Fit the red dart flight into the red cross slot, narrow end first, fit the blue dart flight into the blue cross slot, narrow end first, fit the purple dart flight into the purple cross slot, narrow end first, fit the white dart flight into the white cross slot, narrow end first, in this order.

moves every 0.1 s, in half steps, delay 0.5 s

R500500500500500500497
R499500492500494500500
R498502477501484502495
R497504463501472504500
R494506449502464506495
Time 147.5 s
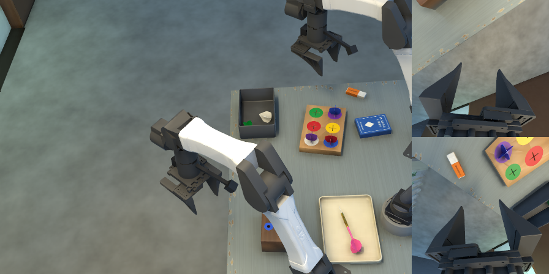C549 R555805569500600500437500422075 L461804454500600500437500422075

R493506441500458506500
R494504436500456506495
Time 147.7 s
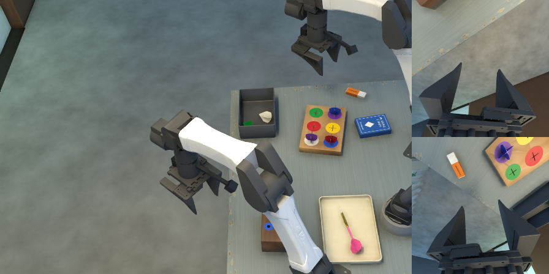C549 R555805569500600500438500422072 L461804454500600500437500422075

R493504434500456506500
R493504434502456506495
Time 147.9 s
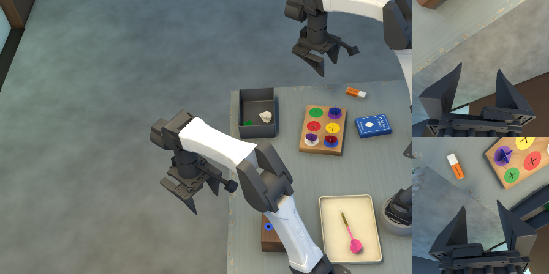C549 R555805566499600500442499419067 L461804454500600500437500422075

R494506436502456506500
R493506434500456506495
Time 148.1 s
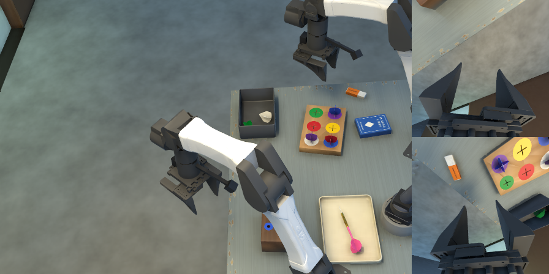C549 R554806560497600500455499410062 L461804454500600500437500422075

R493506434500456506500
R493506434500456506495
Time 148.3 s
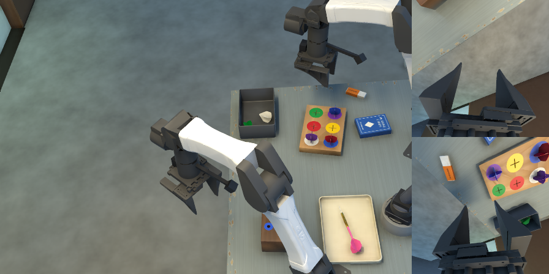C549 R554806554495600499469498405057 L461804454500600500437500422075

R494508436502456506500
R494510436501456508495
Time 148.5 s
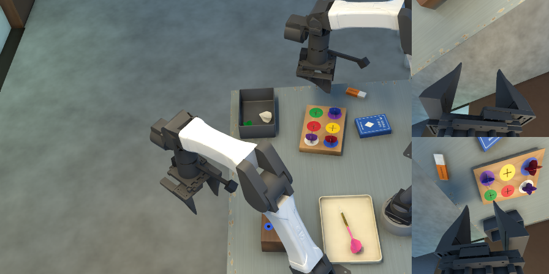C549 R553806548493600499482498402052 L461804454500600500437500422075

R494510436501456508500
R494510436500456506495
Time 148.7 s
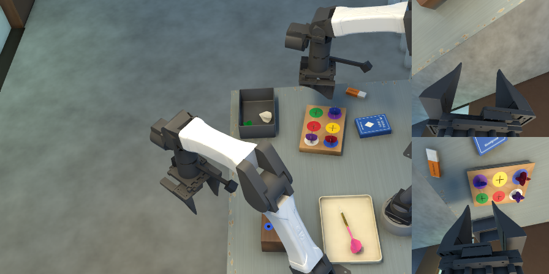C549 R553807542491600498497498400047 L461804454500600500437500422075

R494512436500456506500
R494516436500456506500
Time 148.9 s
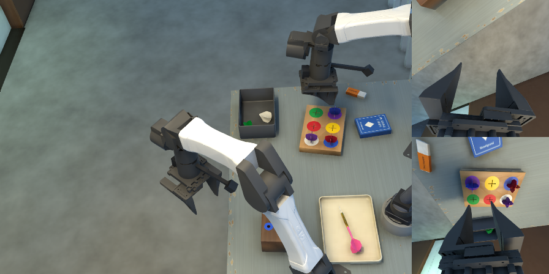C549 R552807537490599497507498400042 L461804454500600500437500422075

R495524446500464506500
R496532461499474504500
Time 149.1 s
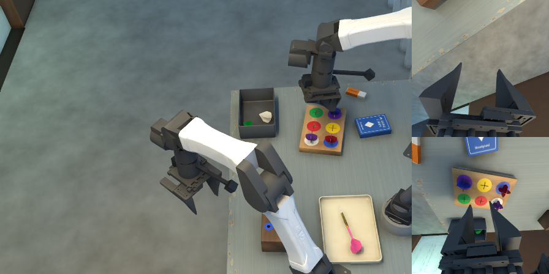C549 R551809530488599496525499403037 L461804454500600500437500422075

R498528477501484502500
R498516490501492502497
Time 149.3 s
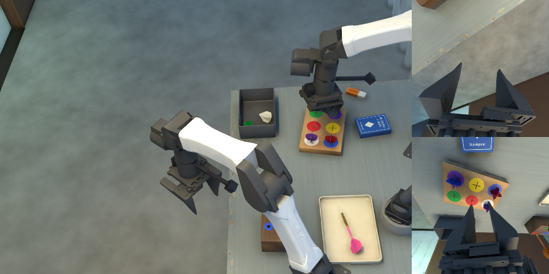C549 R551810524486599494538499408032 L461804454500600500437500422075

R501506497500498500497
R500502500
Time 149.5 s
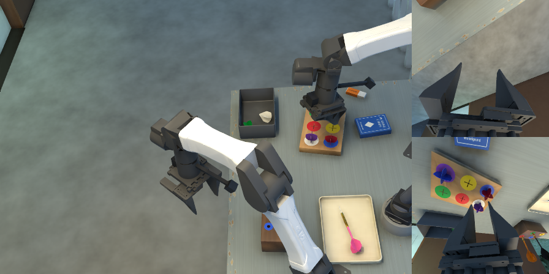C549 R550812519485599492550500413032 L461804454500600500437500422075

hold
hold
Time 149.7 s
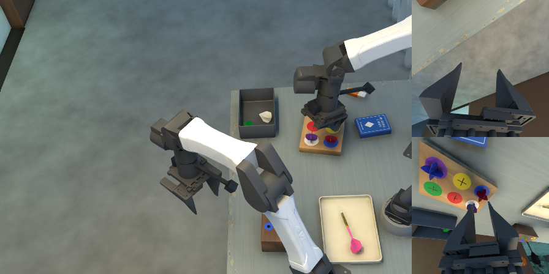C549 R550815516485598491555501416032 L461804454500600500437500422075

R500502500
R497514499498500501500
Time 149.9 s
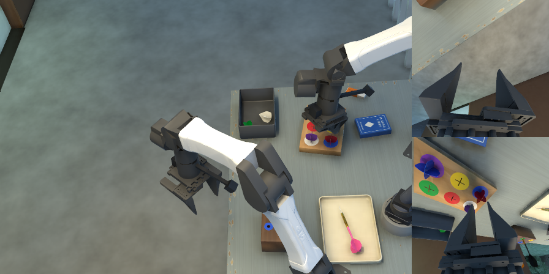C549 R550815516485598491556501417029 L461804454500600500437500422075

R497528497
R497536497498500501500
R497534497
R499524498
hold
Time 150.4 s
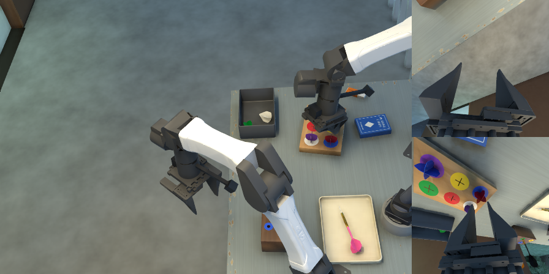C549 R550815516485598491556501417029 L461804454500600500437500422075

R499504498
hold
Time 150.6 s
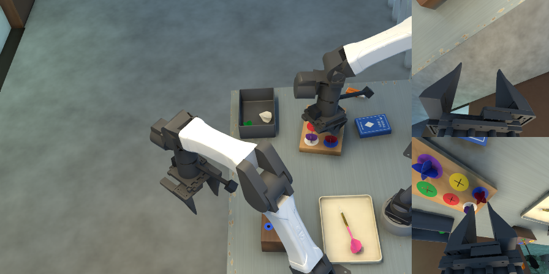C549 R550818515485598490555501417029 L461804454500600500437500422075

R499500498498500501497
R497504499498504501500
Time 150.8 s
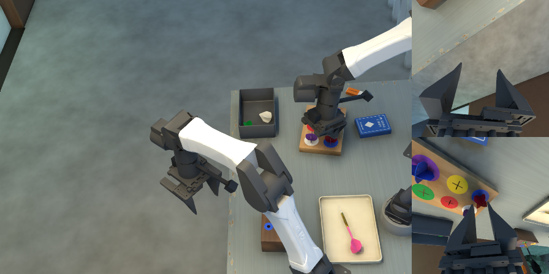C549 R550821515485598490556500417029 L461804454500600500437500422075

R497506497498508501500
R497506497
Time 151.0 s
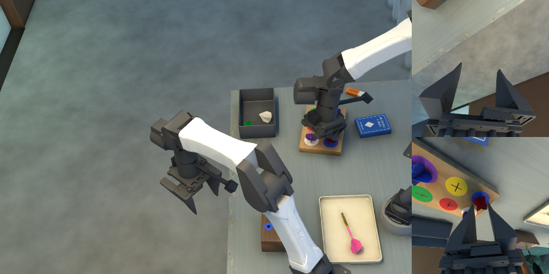C549 R550822515485598490555501417029 L461804454500600500437500422075

hold
hold
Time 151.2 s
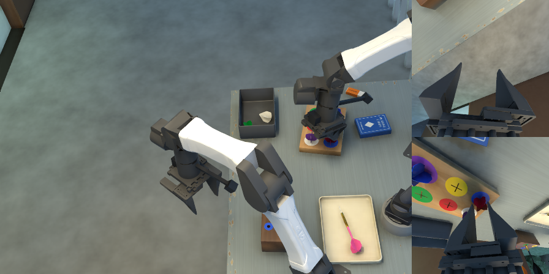C549 R550822515485598490555500417029 L461804454500600500437500422075

R499500498500500500497
hold
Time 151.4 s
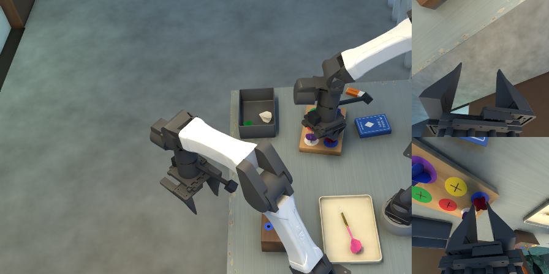C549 R549823515484598490554500416026 L461804454500600500437500422075

R500502500500500500497
hold
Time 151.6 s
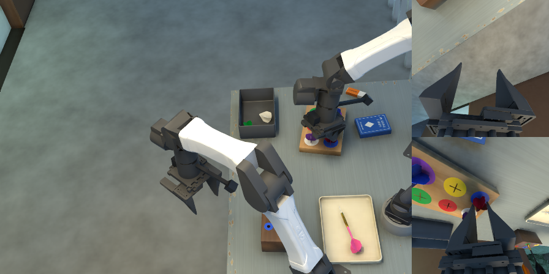C549 R549823515484598490553500415026 L461804454500600500437500422075

R500500500500500500497
hold
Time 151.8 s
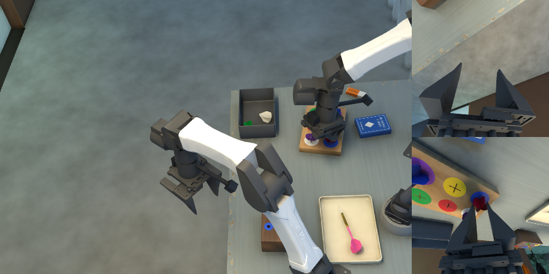C549 R549823515484598490553500415026 L461804454500600500437500422075

R500500500500500500497
hold
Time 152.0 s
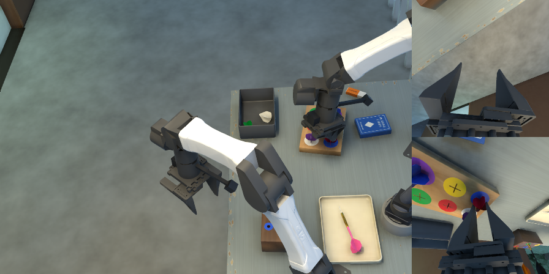C549 R549823515484598490553500415020 L461804454500600500437500422075

hold
R500490500
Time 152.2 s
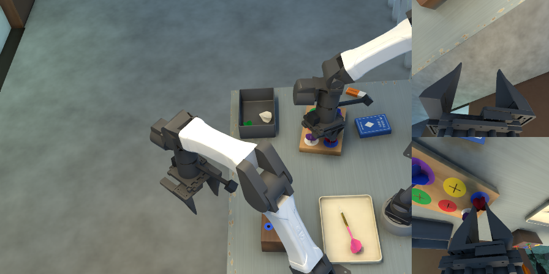C549 R549823515484598490553500415018 L461804454500600500437500422075

R498478501
R493468515
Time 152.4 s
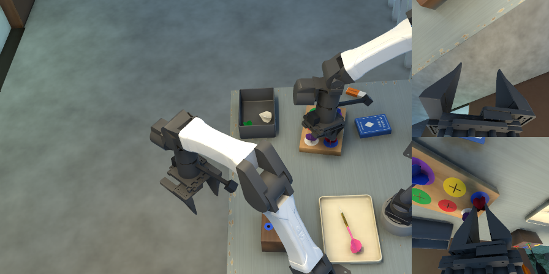C549 R549823515484598490553500415018 L461804454500600500437500422075

R484468531500498500500
R470476558502496499500
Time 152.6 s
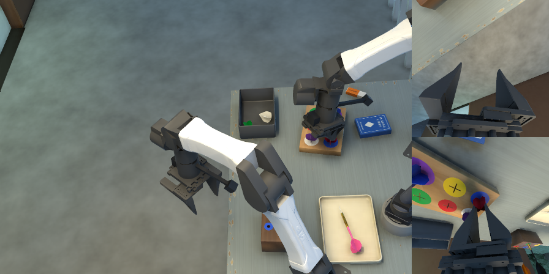C549 R549823515484598490553500415018 L461804454500600500437500422075

R460486572502496499500
R460496572502496499500
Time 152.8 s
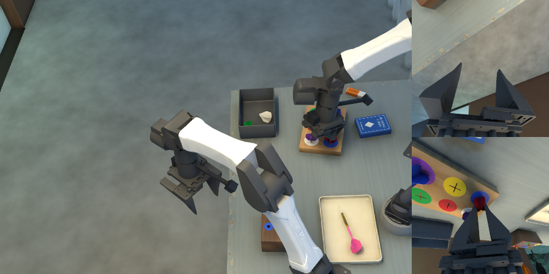C549 R549821515484598490553500415018 L461804454500600500437500422075

R467504561500496500500
R480512539
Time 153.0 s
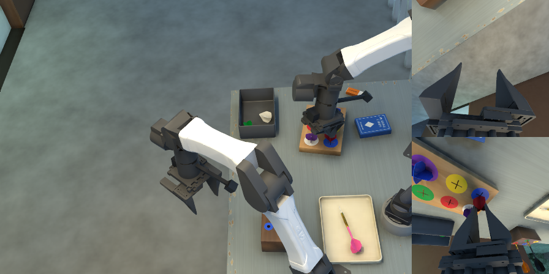C549 R548818517484598490553500415018 L461804454500600500437500422075

R490516519
R498512505
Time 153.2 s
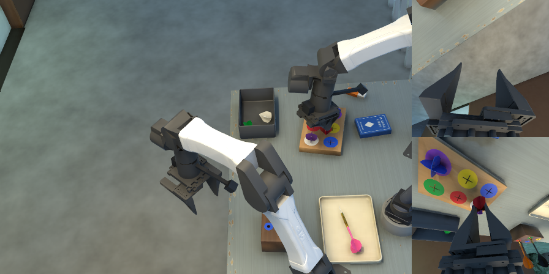C549 R544817524484598490554500416018 L461804454500600500437500422075

R498506501
hold
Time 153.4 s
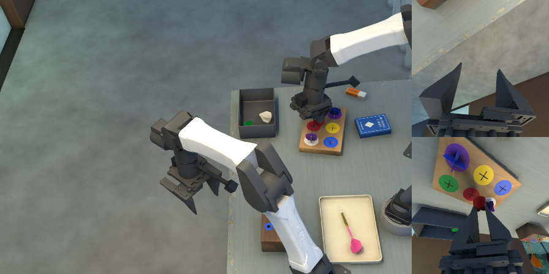C549 R541817530484598491555501416018 L461804454500600500437500422075

hold
R497504497498506501500
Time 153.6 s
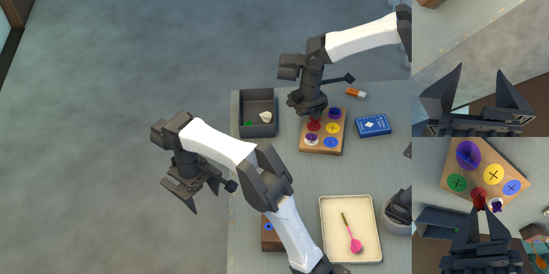C549 R540818532485598490555501417018 L461804454500600500437500422075

R494504496498512501500
R494504496
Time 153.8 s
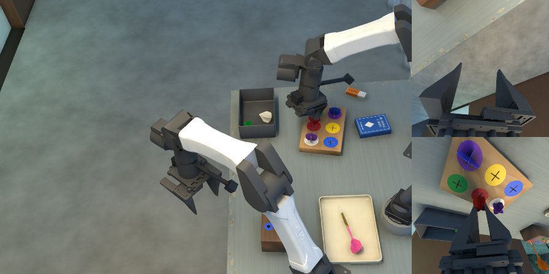C549 R540819532484598490555501417018 L461804454500600500437500422075

hold
hold
R498502501
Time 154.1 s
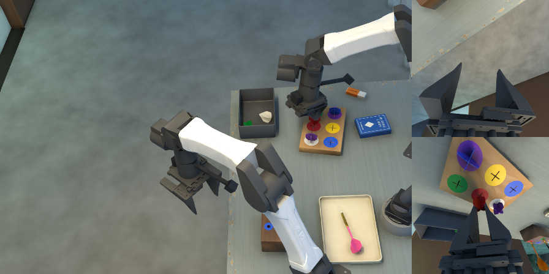C549 R540819532485598490555501417018 L461804454500600500437500422075

hold
hold
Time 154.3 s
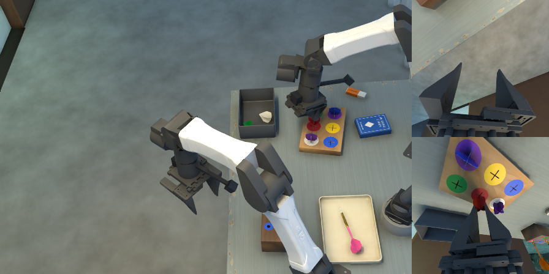C549 R539819532484598491552500414018 L461804454500600500437500422075

hold
R500502500
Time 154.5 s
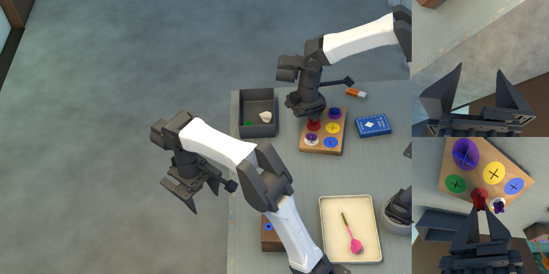C549 R539820532484598490551500414018 L461804454500600500437500422075

R500504500500498500500
R500508500
R498510501
R498508501
R500508500
hold
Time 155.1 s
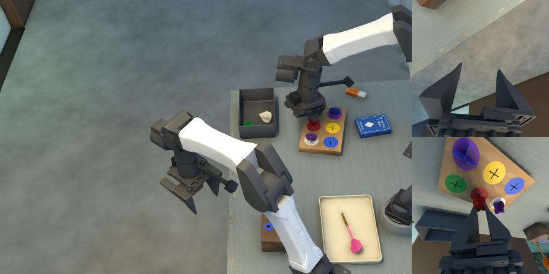C549 R539820532484598490551500414018 L461804454500600500437500422075

hold
R500500500500498500500
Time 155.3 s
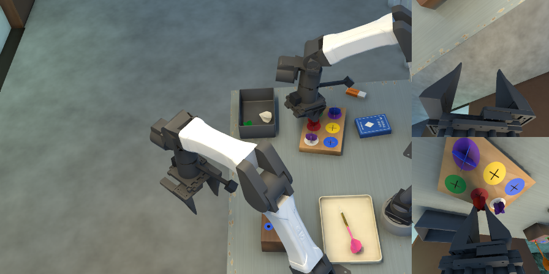C549 R539820532484598490552500414018 L461804454500600500437500422075

R498492501
R500494500
R500500500500498500500
R500508500
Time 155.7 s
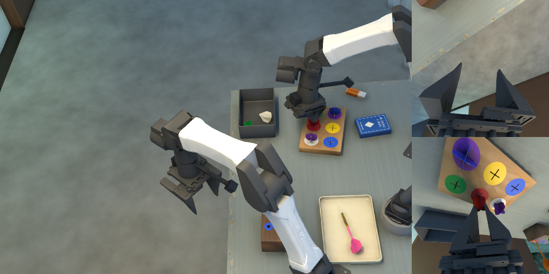C549 R539821532484598491552500414018 L461804454500600500437500422075

R500510500
R500510500
hold
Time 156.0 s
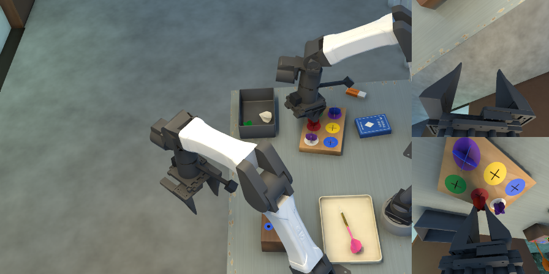C549 R539820532484598491552500415018 L461804454500600500437500422075

hold
hold
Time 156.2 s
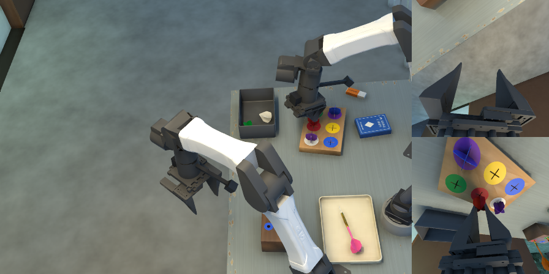C549 R539820532484598491552500415018 L461804454500600500437500422075

R500504500498498501500
R501510502497496503500
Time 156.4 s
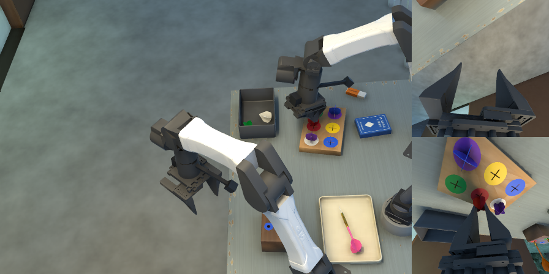C549 R539821532484598491552500415018 L461804454500600500437500422075

R500512500496494506500
R500512500494494506513
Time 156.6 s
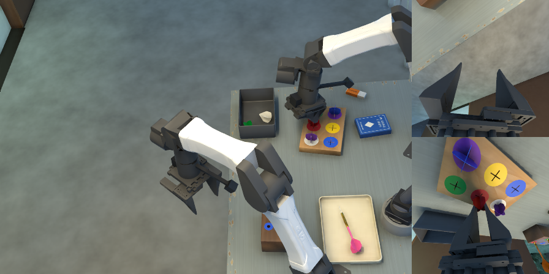C549 R539821532484598490553500415018 L461804454500600500437500422075

R499508498
hold
hold
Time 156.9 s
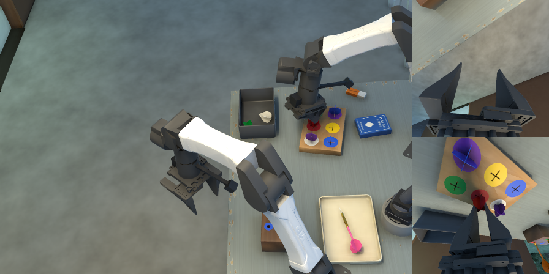C549 R539822532484598490553500415018 L461804454500600500437500422075

hold
hold
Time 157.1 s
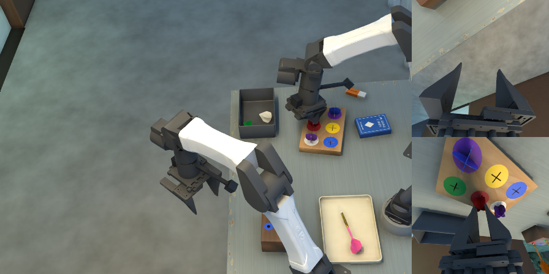C549 R539823532482598488555500416019 L461804454500600500437500422075

hold
hold
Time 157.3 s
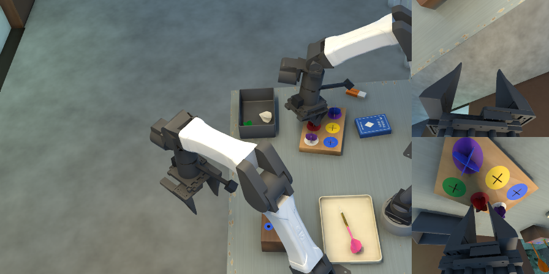C549 R539824532481597487555499417031 L461804454500600500437500422075

hold
R500484500
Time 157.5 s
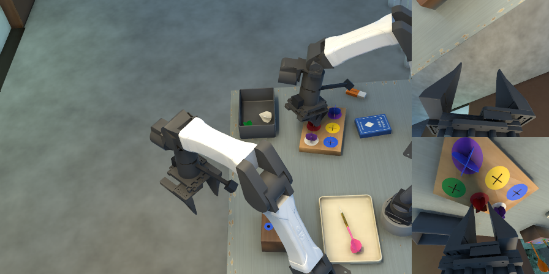C549 R539824532481597487555499417031 L461804454500600500437500422075

R503468503
R523460515502500499500
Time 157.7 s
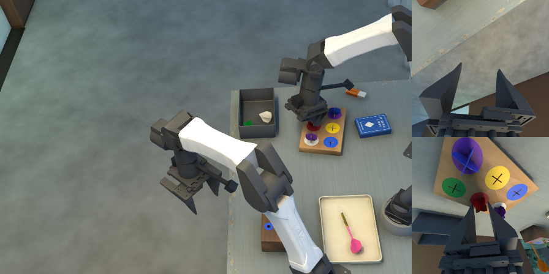C549 R539824532481597487555499417031 L461804454500600500437500422075

R546462528503500497500
R566476542505500496500
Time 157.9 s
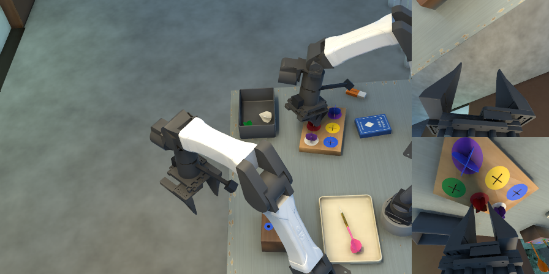C549 R539824532481597487555499417031 L461804454500600500437500422075

R575494549505500496500
R564514541503500497500
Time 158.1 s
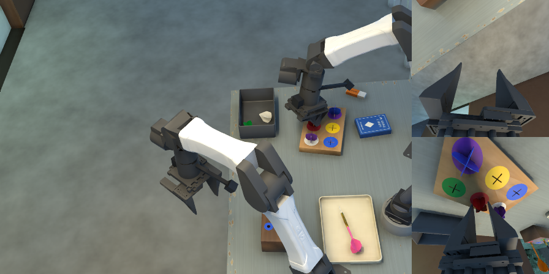C549 R539822532481597487555499417031 L461804454500600500437500422075

R546526528501500497500
R526530514
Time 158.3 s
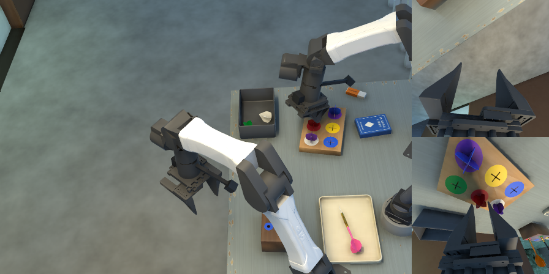C549 R542818534481597488555500417031 L461804454500600500437500422075

R510528505
R503518501
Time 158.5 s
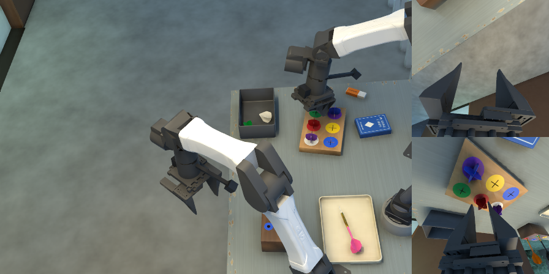C549 R548816538483598489555501417031 L461804453500600500437500422075

hold
R500504500
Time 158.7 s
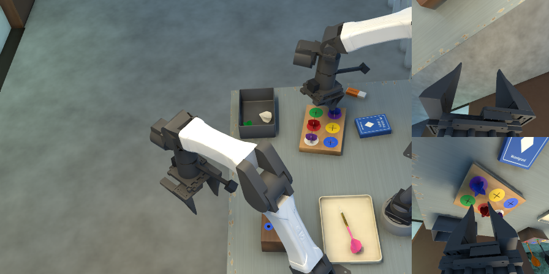C549 R553817541484598490555501417031 L461804453500600500437500422075

hold
R500502500500500500497
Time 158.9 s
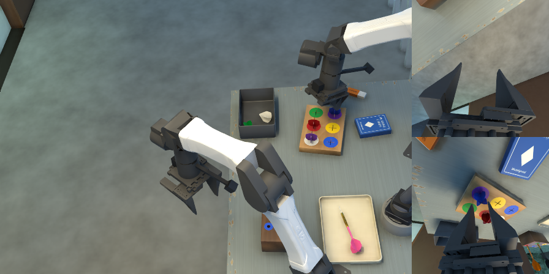C549 R556821543484598490555500417031 L461804454500600500437500422075

R500504500500502500500
R500508500500504500497
